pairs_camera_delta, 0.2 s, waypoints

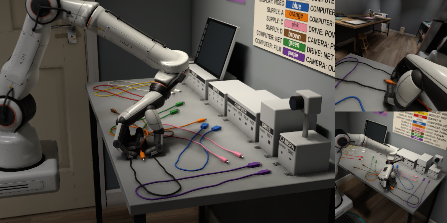R -72 131 1312, 13 99 -11, -97 10 -23, 8, tips 25 46 155, 25 88 156, 9 62 105, -14 57 94, -30 55 84. Base. Camera 1327, -1 -95 -31

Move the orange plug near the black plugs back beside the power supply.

position x=+0 y=+2 z=+0 rotation rx=+0.1 ry=+0.8 rz=+0.2 grip=-7 thumb thumb_x=+0 thumb_y=+5 thumb_z=+0 index index_x=+1 index_y=-7 index_z=+0 middle middle_x=+0 middle_y=+0 middle_z=+0 ring ring_x=+0 ring_y=+0 ring_z=-1 little little_x=+0 little_y=+0 little_z=+0 | base forward=+0 left=+0 turn_left=+0.0
